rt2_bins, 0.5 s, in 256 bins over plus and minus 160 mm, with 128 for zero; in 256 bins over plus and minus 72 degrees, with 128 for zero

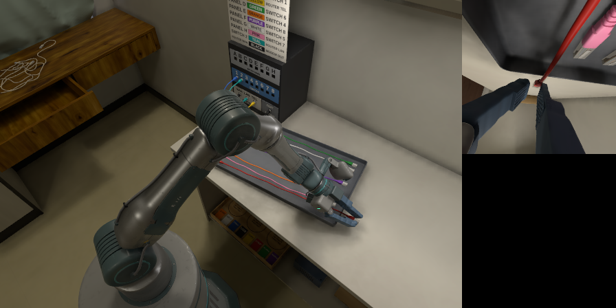R 599 -339 802, 23 -79 -56, 97 18 16, 19. Base. Camera 61 -424 1681, 40 50 -77, 70 -71 -9

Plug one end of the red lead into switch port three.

0 128 133 122 147 146 126 202 128 128 128
